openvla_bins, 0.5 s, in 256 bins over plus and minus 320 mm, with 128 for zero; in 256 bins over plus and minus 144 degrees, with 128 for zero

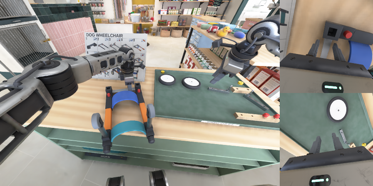R 350 -71 447, 0 49 87, 54 -73 41, 37. L -62 -26 585, 1 73 69, 20 67 -71, 44. Base. Head -7 43. Camera 407, 0 -73 -69

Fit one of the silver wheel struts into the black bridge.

181 140 134 121 139 142 87 113 115 106 131 126 126 103 128 128 128 128 128
